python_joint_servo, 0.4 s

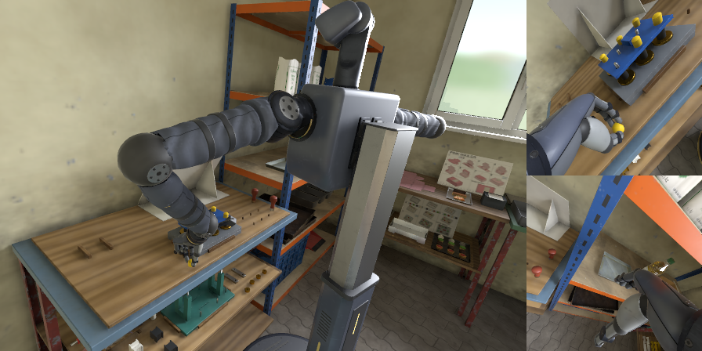R joints 99 107 -92 129 -100 62 -158, 391 -430 381, 0 0 -100, 100 5 0, 96, tips 15 -12 123, 21 106 124, 4 106 125, -13 107 122, -28 104 102. L joints -35 78 -37 122 -31 -40 106, 247 355 45, 0 -1 -100, -100 -2 0, 12, tips 15 -32 124, 24 -58 125, 6 -60 125, -9 -40 62, -21 -39 56. Torso joints 867. Base. Camera -451 680 632, 72 -61 -33, -61 -79 12
right.servo_j([1.736, 1.867, -1.599, 2.246, -1.753, 1.091, -2.763])
right.gripper.move(0.096)
right.move_thumb(0.015, -0.012, 0.123)
right.move_index(0.021, 0.106, 0.124)
right.move_middle(0.004, 0.106, 0.125)
right.move_ring(-0.013, 0.107, 0.122)
right.move_little(-0.028, 0.104, 0.102)
left.servo_j([-0.613, 1.364, -0.640, 2.124, -0.536, -0.701, 1.843])
left.gripper.move(0.012)
left.move_thumb(0.015, -0.032, 0.124)
left.move_index(0.024, -0.058, 0.125)
left.move_middle(0.006, -0.060, 0.125)
left.move_ring(-0.009, -0.040, 0.062)
left.move_little(-0.021, -0.039, 0.056)
torso.move(0.867)
base.move(0.000, 0.000, 0.000)

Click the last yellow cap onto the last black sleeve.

left.servo_j([-0.535, 1.463, -0.593, 2.308, -0.289, -0.812, 1.709])
left.gripper.move(0.000)
left.move_thumb(0.016, -0.045, 0.120)
left.move_index(0.023, -0.051, 0.123)
left.move_middle(0.006, -0.054, 0.122)
left.move_ring(-0.009, -0.040, 0.059)
left.move_little(-0.021, -0.041, 0.053)
